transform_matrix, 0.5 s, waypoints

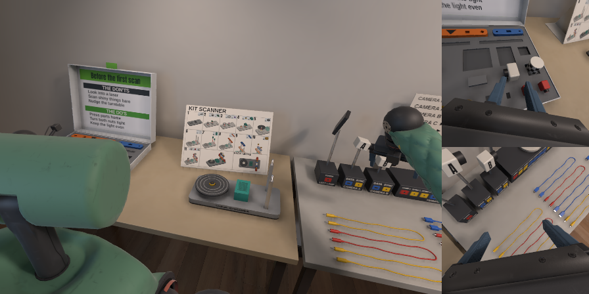R 653 -710 256, 32 -35 -88, -53 -84 14, 110. L 592 445 111, 69 -31 -65, -41 -91 0, 38. Base. Camera -105 -267 679, 85 16 -50, 21 -98 6
right matrix: 0.786 -0.527 0.324 0.653 -0.419 -0.839 -0.349 -0.710 0.455 0.139 -0.880 0.256; gripper: 0.110
left matrix: 0.595 -0.406 0.694 0.592 -0.266 -0.914 -0.307 0.445 0.759 -0.002 -0.651 0.111; gripper: 0.038
base: 0.000 0.000 0.000

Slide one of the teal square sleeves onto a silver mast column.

right matrix: 0.786 -0.527 0.322 0.653 -0.419 -0.838 -0.349 -0.710 0.454 0.139 -0.880 0.255
left matrix: 0.690 -0.108 0.716 0.587 -0.073 -0.994 -0.079 0.648 0.720 0.002 -0.694 0.109
